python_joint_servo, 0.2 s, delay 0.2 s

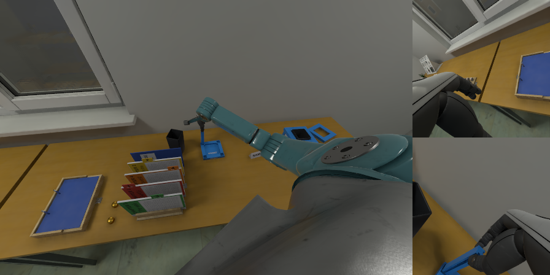R joints 33 36 -23 89 13 -77 48, 564 -381 131, 0 -3 -100, 87 -49 2, 3, tips 16 34 124, 16 60 126, 7 45 63. L joints 20 42 5 129 31 -105 35, 438 374 273, 0 0 -100, -95 -31 0, 96, tips 15 12 123, 21 -106 124, 4 -106 125. Torso joints 339. Base. Head -39 47. Camera 119 -50 655, 53 -43 -73, -63 -78 0
right.servo_j([0.581, 0.622, -0.406, 1.557, 0.230, -1.345, 0.836])
right.gripper.move(0.003)
right.move_thumb(0.016, 0.034, 0.124)
right.move_index(0.016, 0.060, 0.126)
right.move_middle(0.007, 0.045, 0.063)
left.servo_j([0.341, 0.735, 0.083, 2.254, 0.545, -1.826, 0.608])
left.gripper.move(0.096)
left.move_thumb(0.015, 0.012, 0.123)
left.move_index(0.021, -0.106, 0.124)
left.move_middle(0.004, -0.106, 0.125)
torso.move(0.339)
base.move(0.000, 0.000, 0.000)
head.move(-0.680, 0.821)

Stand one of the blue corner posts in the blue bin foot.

right.servo_j([0.579, 0.619, -0.408, 1.547, 0.226, -1.335, 0.836])
right.gripper.move(0.000)
right.move_thumb(0.017, 0.044, 0.121)
right.move_index(0.017, 0.050, 0.122)
right.move_middle(0.007, 0.045, 0.062)
head.move(-0.678, 0.821)
